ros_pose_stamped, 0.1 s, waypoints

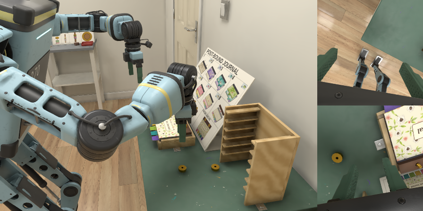R 555 -171 88, 0 0 -100, 13 99 0, 44. L 434 225 161, 0 0 -100, 27 -96 0, 110. Base. Camera 390 -822 543, 12 88 -46, 99 -16 -3
right_pose: {position: {x: 0.5548, y: -0.1714, z: 0.0876}, orientation: {x: 0.064, y: 0.998, z: -0.002, w: 0.001}}
right_gripper: {position: 0.0438}
left_pose: {position: {x: 0.4339, y: 0.2247, z: 0.1610}, orientation: {x: 0.991, y: 0.137, z: -0.002, w: 0.001}}
left_gripper: {position: 0.1100}
base: {forward: 0.0000, left: 0.0000, turn_left: 0.000}

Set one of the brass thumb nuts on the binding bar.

right_pose: {position: {x: 0.5468, y: -0.2090, z: 0.0743}, orientation: {x: -0.136, y: 0.991, z: 0.002, w: -0.001}}
left_pose: {position: {x: 0.4341, y: 0.2241, z: 0.1606}, orientation: {x: 0.990, y: 0.138, z: 0.001, w: 0.001}}
base: {forward: 0.0000, left: 0.0002, turn_left: 0.000}
